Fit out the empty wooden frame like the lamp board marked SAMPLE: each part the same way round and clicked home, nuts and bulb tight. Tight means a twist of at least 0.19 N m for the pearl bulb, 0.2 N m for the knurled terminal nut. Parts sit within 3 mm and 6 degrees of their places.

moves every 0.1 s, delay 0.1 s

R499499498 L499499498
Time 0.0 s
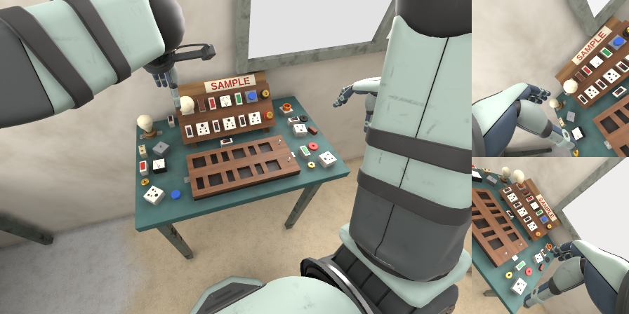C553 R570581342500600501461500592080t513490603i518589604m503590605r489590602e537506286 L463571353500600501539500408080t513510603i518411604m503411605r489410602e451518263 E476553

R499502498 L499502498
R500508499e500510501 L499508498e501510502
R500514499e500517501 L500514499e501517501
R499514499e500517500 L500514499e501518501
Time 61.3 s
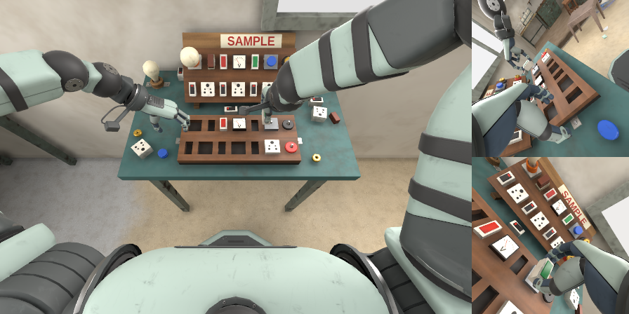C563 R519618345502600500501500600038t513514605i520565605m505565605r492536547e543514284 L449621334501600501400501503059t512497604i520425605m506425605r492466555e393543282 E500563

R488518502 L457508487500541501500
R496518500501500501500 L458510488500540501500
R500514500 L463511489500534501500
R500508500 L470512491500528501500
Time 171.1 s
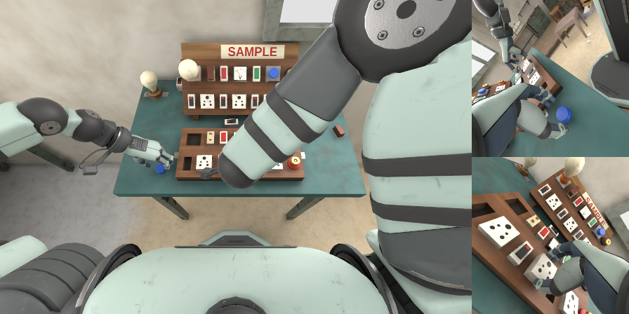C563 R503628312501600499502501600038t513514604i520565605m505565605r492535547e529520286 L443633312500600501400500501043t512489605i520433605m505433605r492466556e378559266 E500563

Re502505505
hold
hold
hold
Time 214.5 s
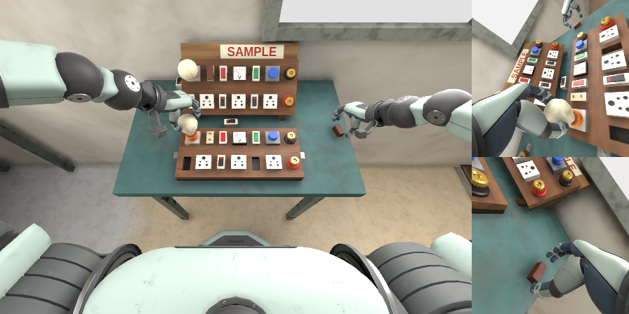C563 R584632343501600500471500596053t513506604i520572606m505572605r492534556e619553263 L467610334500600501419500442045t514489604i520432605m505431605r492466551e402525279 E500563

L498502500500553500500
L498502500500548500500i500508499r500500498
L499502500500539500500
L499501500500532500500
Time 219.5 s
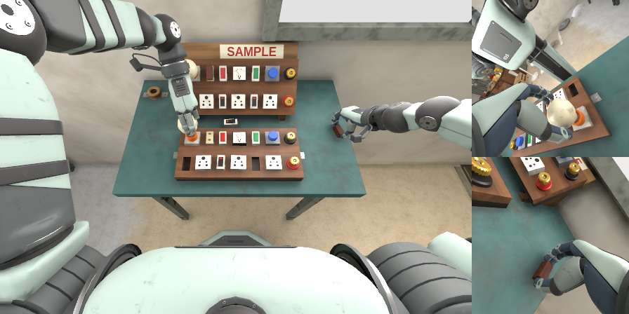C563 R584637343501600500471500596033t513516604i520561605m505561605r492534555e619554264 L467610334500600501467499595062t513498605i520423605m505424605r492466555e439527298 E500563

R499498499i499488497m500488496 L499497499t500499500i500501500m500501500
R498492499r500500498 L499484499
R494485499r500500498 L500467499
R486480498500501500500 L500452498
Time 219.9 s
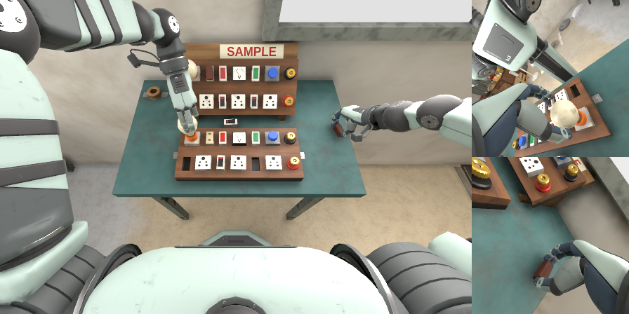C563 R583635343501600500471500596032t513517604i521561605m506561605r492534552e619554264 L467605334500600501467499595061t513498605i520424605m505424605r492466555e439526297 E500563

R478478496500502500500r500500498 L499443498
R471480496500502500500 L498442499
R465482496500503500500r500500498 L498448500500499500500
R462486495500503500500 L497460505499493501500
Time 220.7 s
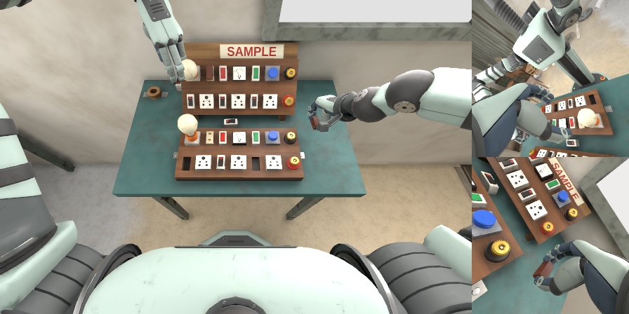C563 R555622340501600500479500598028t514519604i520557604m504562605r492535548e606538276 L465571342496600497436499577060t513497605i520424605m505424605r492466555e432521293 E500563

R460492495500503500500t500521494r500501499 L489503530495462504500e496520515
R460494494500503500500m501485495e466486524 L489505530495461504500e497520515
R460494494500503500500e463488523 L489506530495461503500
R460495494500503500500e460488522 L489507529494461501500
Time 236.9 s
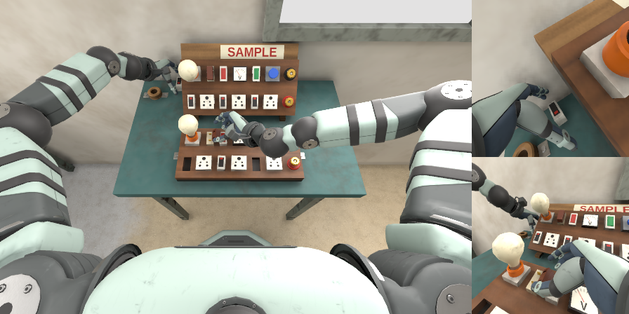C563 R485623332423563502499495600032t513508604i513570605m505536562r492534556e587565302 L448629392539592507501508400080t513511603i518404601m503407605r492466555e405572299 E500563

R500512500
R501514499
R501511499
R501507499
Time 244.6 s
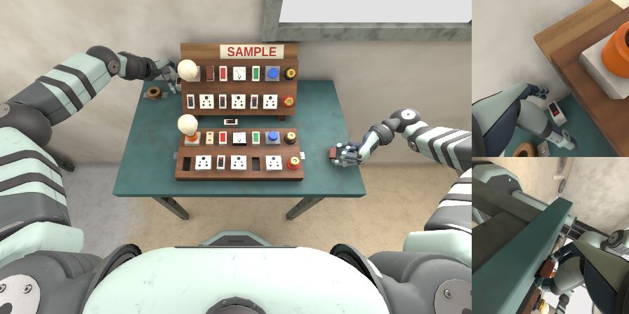C563 R575639321415548521476499403020t512517604i512562605m505537552r492536547e612573280 L448629392539592507501508400080t513511603i518404601m503407605r492466555e404572300 E500563

hold
hold
R499501499
hold
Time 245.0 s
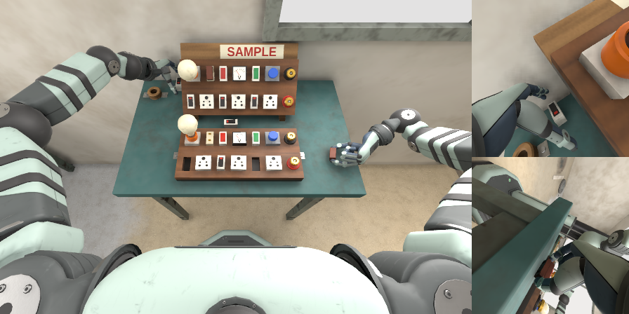C563 R575639321415548521476499403020t512517604i512562605m505537552r492536547e612573280 L448629392539592507501508400080t513511603i518404601m503407605r492466555e404572300 E500563

R499501498
hold
hold
R499499499
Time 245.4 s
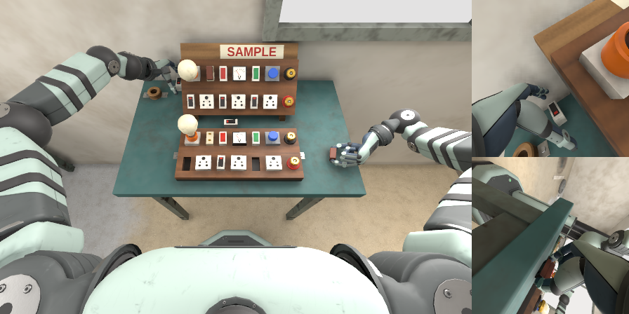C563 R575639321415548521476499403020t511517604i512562605m505537552r492536547e611574280 L448629392539592507501508400080t513511603i518404601m503407605r492466555e404572300 E500563

hold
hold
hold
hold
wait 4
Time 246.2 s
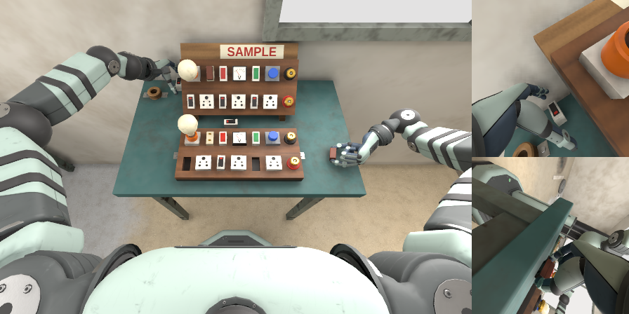C563 R575639321415548521476499403020t512517604i512562605m505537552r492536547e612574280 L448629392539592507501508400080t513511603i518404601m503407605r492466555e404572300 E500563

Rt501508499i502492499
Rt500499500i500500501
R498500499i500501500
Rt500499500
Ri500500499
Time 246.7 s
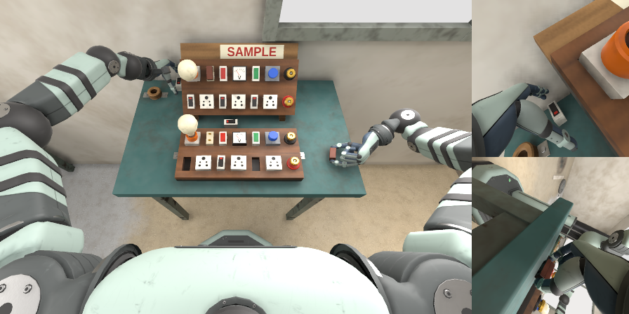C563 R575639321415548521476499403023t511515604i512564606m505537552r492536547e611574281 L448629392539592507501508400080t513511603i518404601m503407605r492466555e404572300 E500563

Rt500499500i500501500
Rt501495500i500505500m500500501r500500501
Rt501491500i500509500m500499505r500499504
Rt501493500i500506500m500499507r500498505
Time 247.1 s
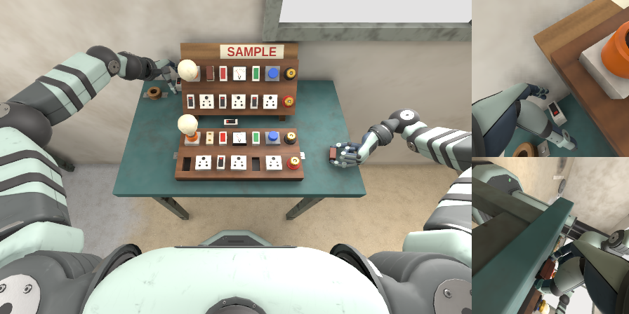C563 R575639321415548521476499403025t511514604i512565605m505537553r492536547e611574281 L448629392539592507501508400080t513511603i518404601m503407605r492466555e404572300 E500563

Ri501503500m500499506r500498505
Rm500500505r500499504
Rr500500503
hold
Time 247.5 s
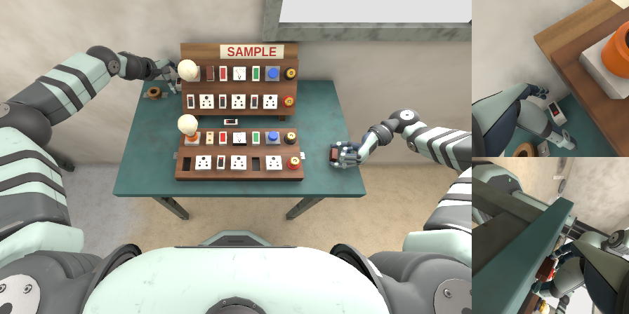C563 R575639321415548521476499403034t512507604i513571605m505536561r492533554e611574281 L448629392539592507501508400080t513511603i518404601m503407605r492466555e404572300 E500563

R500498498m500500501e500506499
Re500506499
hold
hold
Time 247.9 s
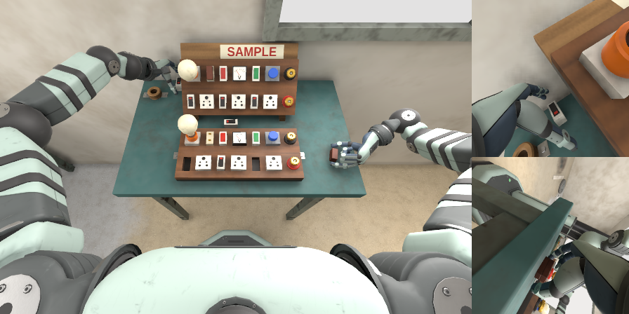C563 R575639321415548521476499403035t512507604i513571605m505536562r492534555e612575280 L448629392539592507501508400080t513511603i518404601m503407605r492466555e404572300 E500563

R498495499t501499500i500502500e500502500
R498490499t501495500i500505500e501501499
R499486498e503498498
R499483498t500497500e503495497
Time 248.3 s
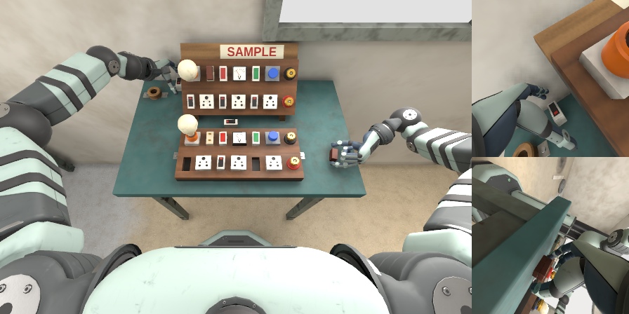C563 R575637321415548521476499403037t513505604i513573605m505536562r492534555e612575280 L448629392539592507501508400080t513511603i518404601m503407605r492466555e404572299 E500563

R499484498
R499488499
R499494498
hold
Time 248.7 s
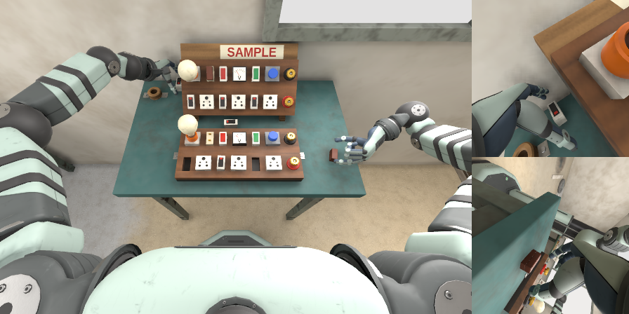C563 R575632321415548521476499403041t513502604i513576605m505536562r492534555e613572278 L448629392539592507501508400080t513511603i518404601m503407605r492466555e404572300 E500563

hold
R499499499
hold
Rt500498500i501502500m500500504
Rt500495500i503507500m499504519
Rt500491500i505510500m499523537
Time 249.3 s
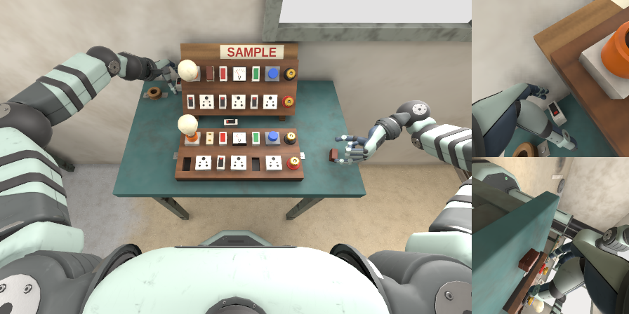C563 R575631321415548521476499403044t513500604i514579605m505536568r492534555e613572278 L448629392539592507501508400080t513511603i518404601m503407605r492466555e404572300 E500563

Rt500490499i506510499m500544537
Rt500492499m501548523
hold
Rm501516500
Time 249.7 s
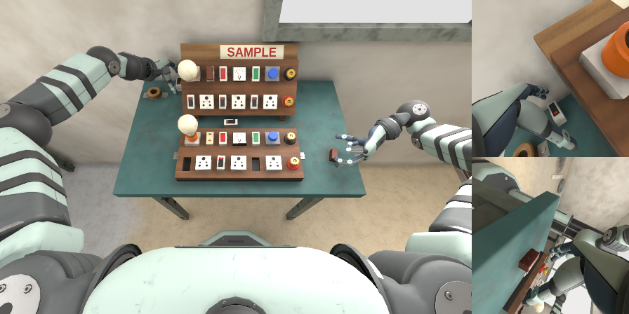C563 R575631321415548521476499403080t513490603i519587605m505580606r492534555e613572278 L448629392539592507501508400080t513511603i518404601m503407605r492466555e404572300 E500563

hold
R499499498500501499500t500501500i500499500m500498499
R499498498500506497500t500505501i500495500m500493500
R498497498499512496500t500508501i500492500m500490500
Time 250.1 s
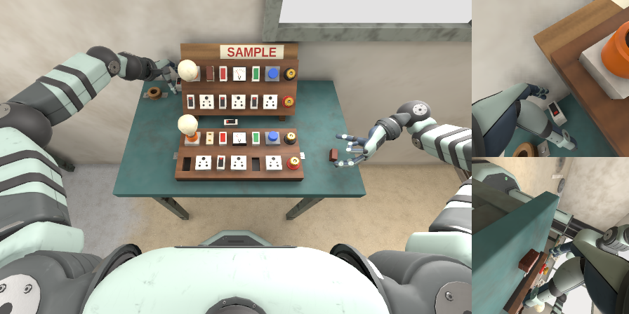C563 R575631321416549522474499403080t513490603i519585606m505587605r492534555e613572278 L448629392539592507501508400080t513511603i518404601m503407605r492466555e404572299 E500563

R496496497498515496500t500510501i500492499m500490500
R496496496498515496500t500511500
R498496497497515496500t500506500i501499499m500495500e485465511
R499498497497516495500t500505500i501498500m500496500e489466504
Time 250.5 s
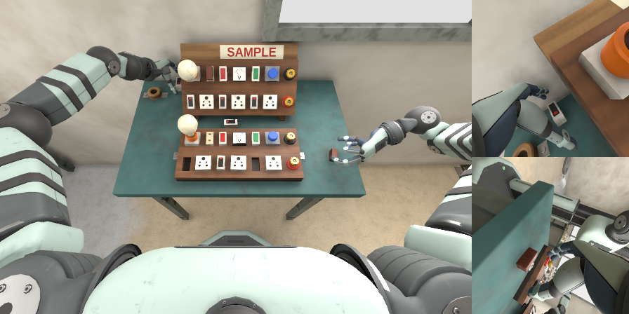C563 R575630321426555538454499411061t513502604i519575605m505576605r492534555e609562283 L448629392539592507501508400080t513511603i518404601m503407605r492466555e404572299 E500563

R500499496497516495500t500503500i500498500m500498500
R499499496496520494500t500509500i500495500m500496500r500500499e492468496
R497499497493528493500t500502500i500498500m500499500r500500501e490463493
R496498496491535492500
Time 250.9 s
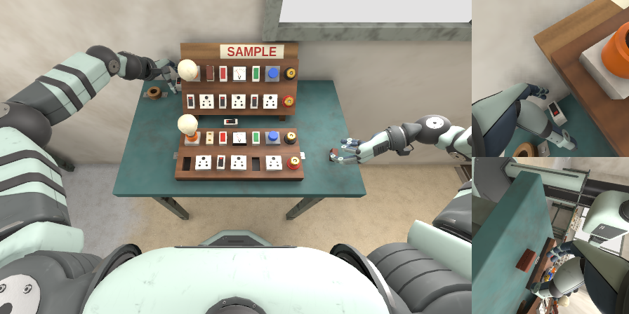C563 R575630320449565556426499433050t513509604i520572605m505572605r492534555e603543283 L448629392539592507501508400080t513511603i518404601m503407605r492466555e404572299 E500563

R496498497490537492500r500500501
R496498498489537494500
R496498499488537496500
R497498500487537498500e489479491 L500499499
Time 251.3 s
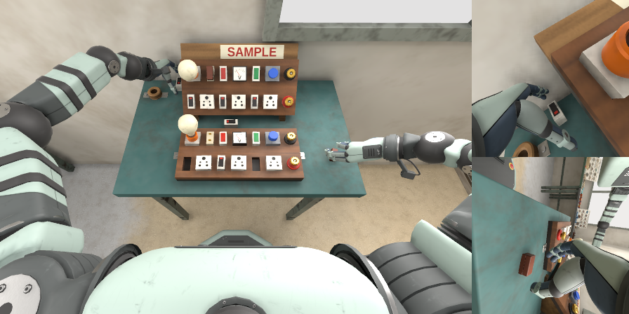C563 R576629320489578562402501482053t513507604i520572605m505573605r492534556e596530281 L448629392539592507501508400080t513511603i518404601m503407605r492466555e405572300 E500563

R497498500487537500500
R497498501488537502500
R497499501488537503500
R498499502489537505500
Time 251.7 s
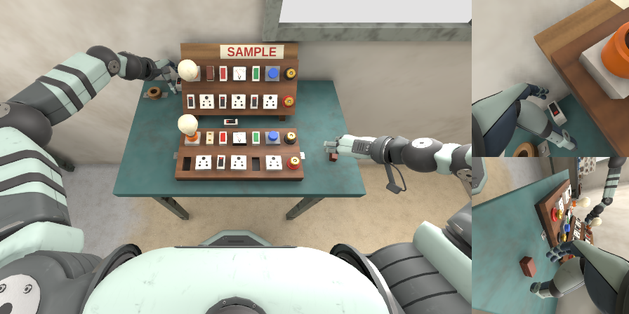C563 R576629320515587547405500531053t513507604i520572605m505573605r492534556e592524278 L448629392539592507501508400080t513511603i518404601m503407605r492466555e405572300 E500563

R498499502490537506500
R499499502490537508500
R500499501491537509500
R500499501493537511500
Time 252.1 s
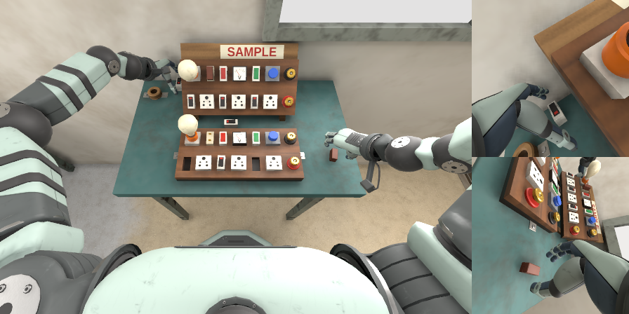C563 R576630320526594521435500576053t513507604i520572605m505573605r492534556e582518281 L448629392539592507501508400080t513511603i518404601m503407605r492466555e405572300 E500563

R500500501494538512500
R501500501496538512500
R502500501498537512500
R501501500499534512500
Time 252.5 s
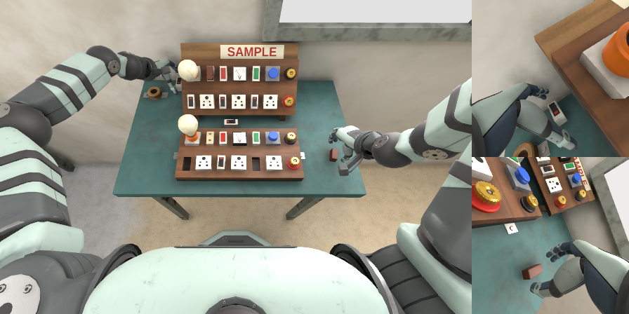C563 R576630321516599503485500599053t513507604i520572605m505573605r492534556e568515284 L448629392539592507501508400080t513511603i518404601m503407605r492466555e405572300 E500563

R501501499500530511500e469503509
R501502499501522508500
R501504499501513505500
R501505499
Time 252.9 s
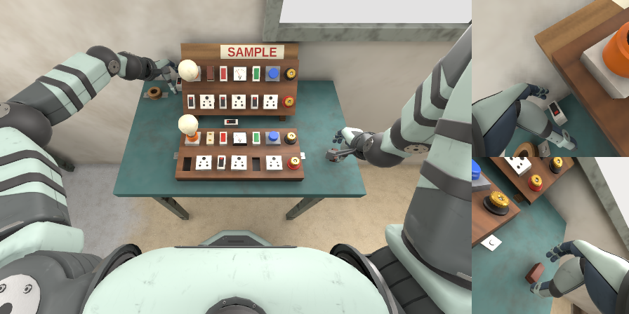C563 R576631321502600500524499597053t513507604i520572605m505573605r492534556e556517288 L448629392539592507501508400080t513511603i518404601m503407605r492466555e405572300 E500563

hold
hold
hold
R500499499500501500500
hold
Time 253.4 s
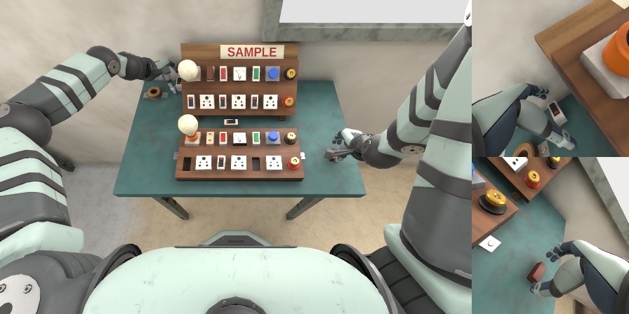C563 R576632321501600500525499597053t513507604i520572605m505573605r492534556e556517289 L448629392539592507501508400080t513511603i518404601m503407605r492466555e405572300 E500563

R501501499t500504500i500497500m500497500
R502504500500501500500t500505500i500495500m500495500
R502507500500502500500t500505500i500495500m500495500
R501510499t500505500i500495500m500495500
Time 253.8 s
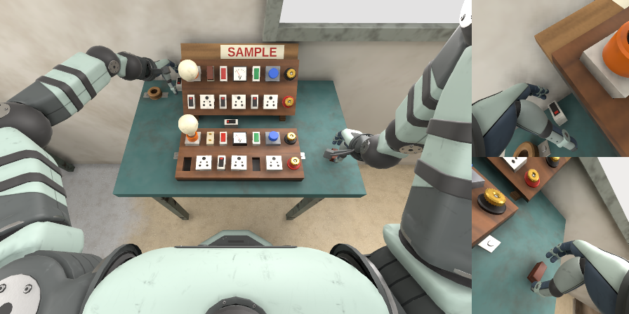C563 R576633321501600500527500596046t513510604i520569605m505569605r492534556e556519290 L448629392539592507501508400080t513511603i518404601m503407605r492466555e405572300 E500563

R501510499t500504500i500495500m500495500
R501507499t500504500i500495500m500495500
R501503499t499504500i500495500m500495500
R500501499t499500500i500495500m500495500
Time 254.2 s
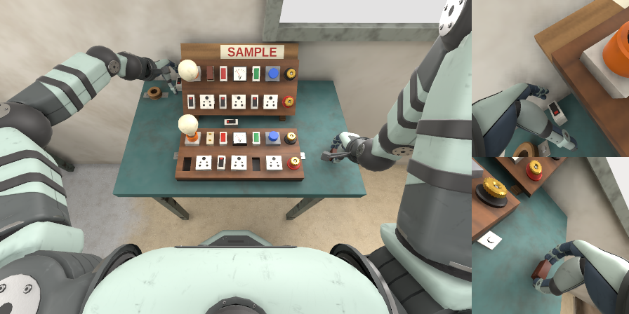C563 R577637321502600500527500596037t513514604i520564605m505564605r492534556e556521293 L448629392539592507501508400080t513511603i518404601m503407605r492466555e405572299 E500563

Rt500505500i500497500m500498500
Rt502518496i499492498m500493498r500500498
Rt503531490i498487496m499488495
Rt504534488i498485496m499486495r500500497
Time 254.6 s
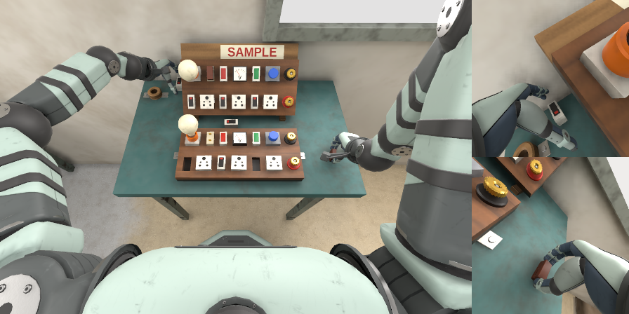C563 R577637321502600500527500596034t513515605i520561605m505562605r492534555e556522293 L448629392539592507501508400080t513511603i518404601m503407605r492466555e405572300 E500563

R501500499t504534488i498482495m499484494
R498493499t503533488m500483494r500500498
R493482500r500500498
R480473503500499500500m500484494r500500498
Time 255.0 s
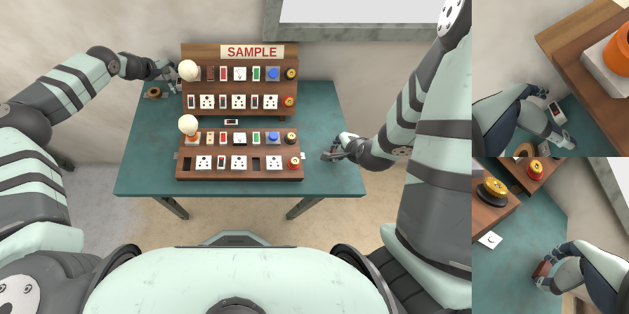C563 R576636321501600500527500596032t513517604i519561605m505561605r492534552e556521292 L448629392539592507501508400080t513511603i518404601m503407605r492466555e405572299 E500563

R464470504500497500500
R451474504500496500500r500500498e456481470
R445479505500496500500e472484470
R444484506500496500500e485487475
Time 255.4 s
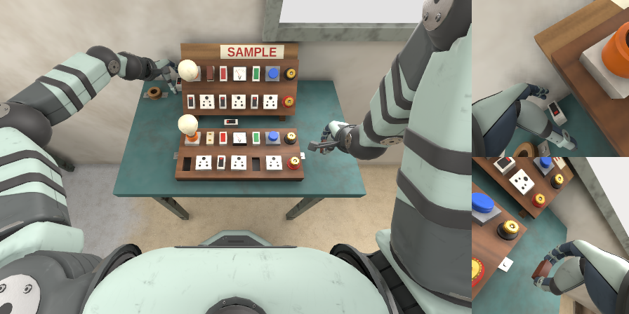C563 R560624323502600500523500597032t513517604i520561605m505561605r492534550e538510278 L448629392539592507501508400080t513511603i518404601m503407605r492466555e405572300 E500563

R444487507500496500500r500501498e494491484
R442490507500495501500e500496493
R441492507501495501500e503501502
R440494507501495500500e504506511
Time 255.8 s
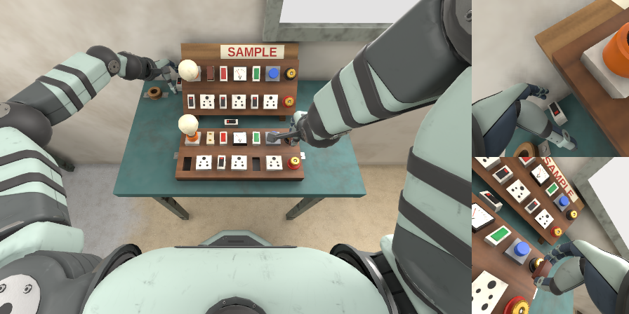C563 R538620326502600500518500598032t513517604i520561605m505561605r492535548e536507273 L448629392539592507501508400080t513511603i518404601m503407605r492466555e405572300 E500563

R441495507500495500500r500501499e502511518
R441496506500495501500e496515520
R441498506500495501500e489518520
R442501506500495500500e483522521
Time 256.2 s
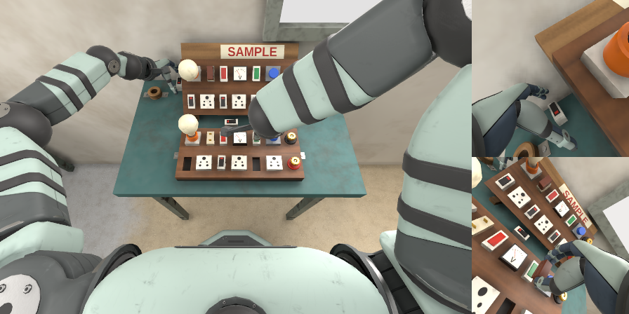C563 R513618330502600500511500599032t513517604i520561605m505561605r492536547e536511279 L448629392539592507501508400080t513511603i518404601m503407605r492466555e405572300 E500563

R443503506500495500500e482528524
R450505505500496500500e485531525
R461507503500497501500e488530522
R475508502501498501500e491525517
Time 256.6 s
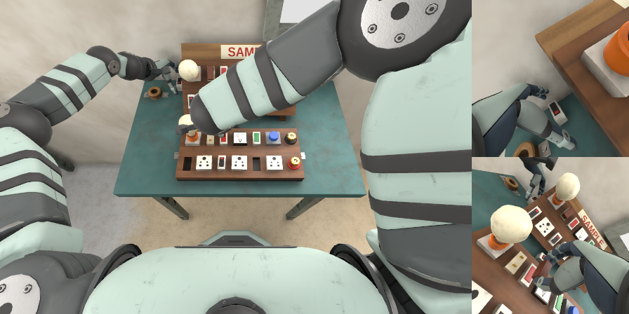C563 R488619333502600500504500600032t513517604i520561605m505561605r492536547e529522288 L448629392539592507501508400080t513511603i518404601m503407605r492466555e405572300 E500563

R489509500e495519512
R498507499e498511507
Re500505503
hold
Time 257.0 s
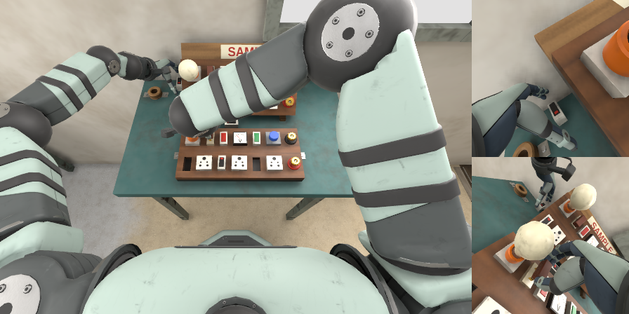C563 R481623333502600500502500600032t513517604i520561605m505561605r492536547e527529293 L448629392539592507501508400080t513511603i518404601m503407605r492466555e405572299 E500563

hold
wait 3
R502499499
R503499500
hold
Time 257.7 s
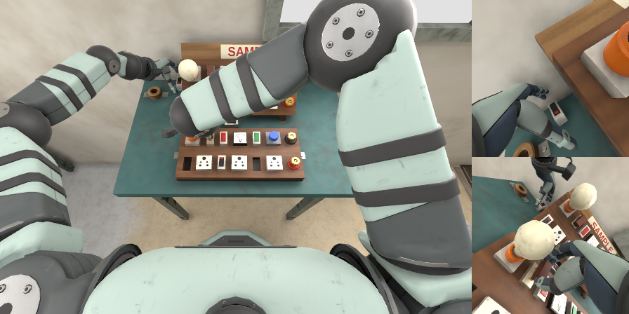C563 R481623333501600500502500600032t513517604i520561605m505561605r492536547e527529293 L448629392539592507501508400080t513511603i518404601m503407605r492466555e405572300 E500563

hold
hold
R500501496501499500500
R499503494e499506504
R499503496501499500500e501509507
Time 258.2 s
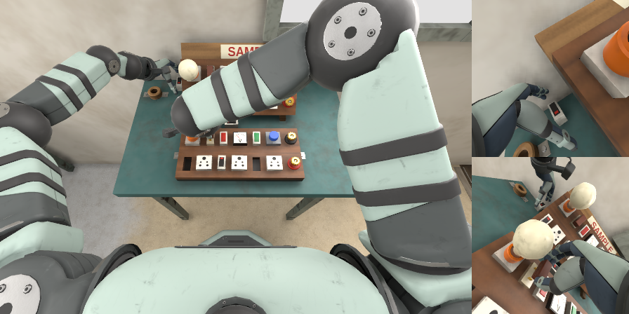C563 R481623333501600501501499600032t513517604i520561605m505561605r492536547e527529293 L448629392539592507501508400080t513511603i518404601m503407605r492466555e405572299 E500563

R501502498e502509507
R502501499e502505504
Re500503502
hold
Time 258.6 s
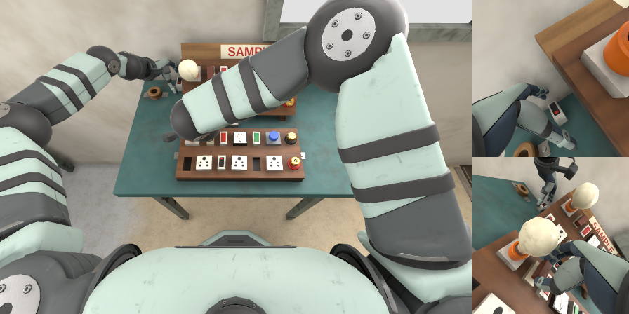C563 R481625332501600502500498600032t513517604i520561605m505561605r492536547e528532295 L448629392539592507501508400080t513511603i518404601m503407605r492466555e405572299 E500563

hold
hold
R499499498
R498500498
R499500498
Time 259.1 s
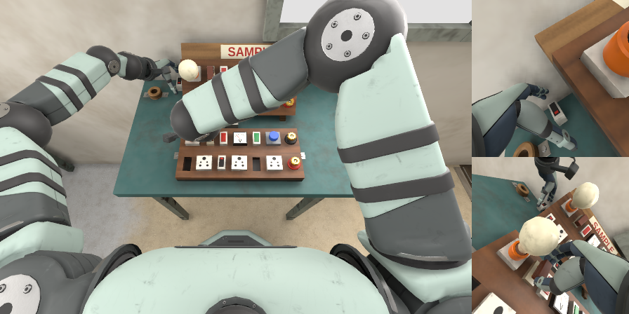C563 R481625332501600502500498600032t513517604i520561605m505561605r492536547e528532295 L448629392539592507501508400080t513511603i518404601m503407605r492466555e405572300 E500563

R501501499
R502501499
R501502499
R501502499
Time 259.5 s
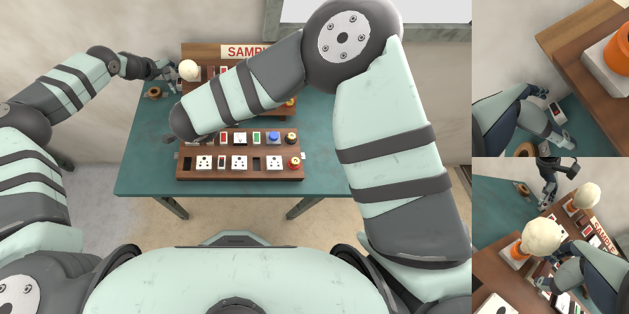C563 R480625332502600502500498600032t513517604i520561605m505561605r492536547e527532295 L448629392539592507501508400080t513511603i518404601m503407605r492466555e405572300 E500563

hold
R501500499
hold
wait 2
R501503498
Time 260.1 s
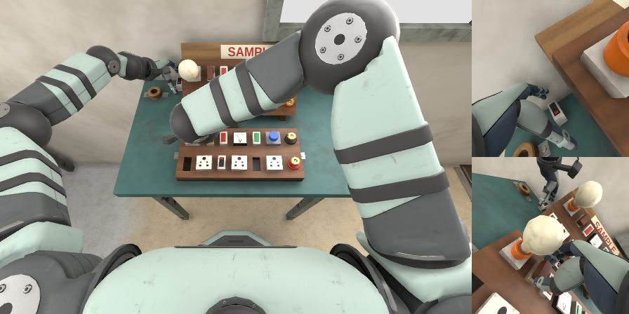C563 R480626332501600502500498600032t513517604i520561605m505561605r492536547e527533296 L448629392539592507501508400080t513511603i518404601m503407605r492466555e405572300 E500563

R501506498
R501507498e499509505
R501509497e501512507
R501511497e501514508
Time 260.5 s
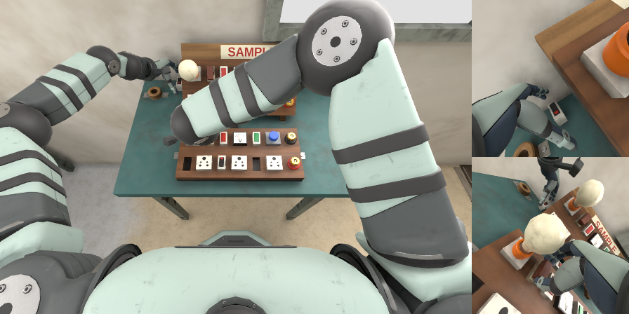C563 R480627332501600502500498600032t513517604i520561605m505561605r492536547e527534297 L448629392539592507501508400080t513511603i518404601m503407605r492466555e405572300 E500563

R501513497e501514508
R502513497498500499500
hold
R501511496498499499500
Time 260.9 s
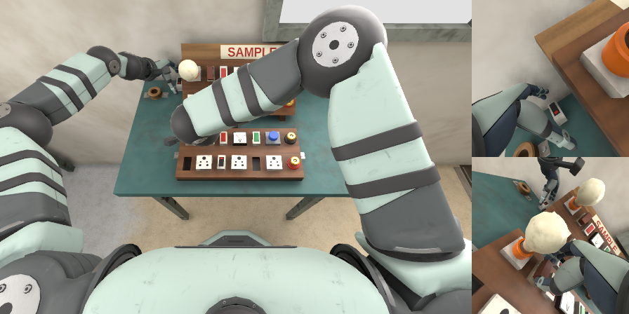C563 R480628333501600503501497600031t512517604i520561605m505562604r492536547e528537299 L448629393539592508501508400080t513511603i518404601m503407605r492466555e405572300 E500563

hold
hold
R501505497t502526492i499486497m500488496 L501503499
R501500498t501509498i500495499m500496499 L501506499
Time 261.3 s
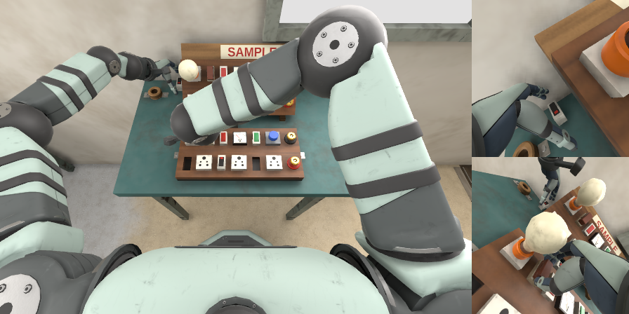C563 R480628333501600502500498600031t512517604i520561605m505561604r492536547e528537299 L448629393539592507501508400080t513511603i518404601m503407605r492466555e405572300 E500563

R501500499t500499500i499500500m500499500 L501510499
Ri500501500m500501500 L501510498
Ri500501500 L501510498
Rt500501500i500501500m500501500 L501508498
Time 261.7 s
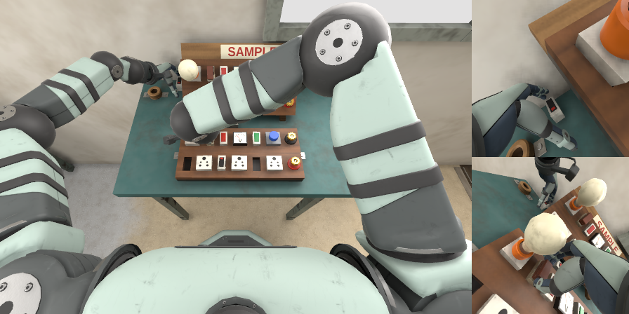C563 R480628333502600501500499600035t512514604i519562605m505562605r492536547e528536298 L448633392539592507501508400080t513511603i518404601m503407605r492466555e405574300 E500563

R501500498t500498500i500503500m500503500 L501506499
Rt500493500i500507500m500507500r500499502 L501503499
Rt500492500i500508500m500509500r500499504
Rt500495500i500505500m500505500r500500505
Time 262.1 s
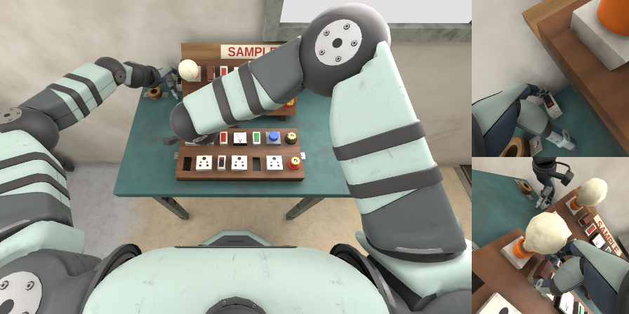C563 R480628332502600501500499600041t512512604i520566605m505566605r492536547e528536298 L448636392539592507501508400080t513511603i518404601m503407605r492466555e406575300 E500563

Rt500499500i500501500m500501501r500499505
Rm500498501r500499504
R501498499r500499503 Lt500498500i502508503m503505500
R502490499m500499500r500500502 L501499499t500495501i502511504m503509500
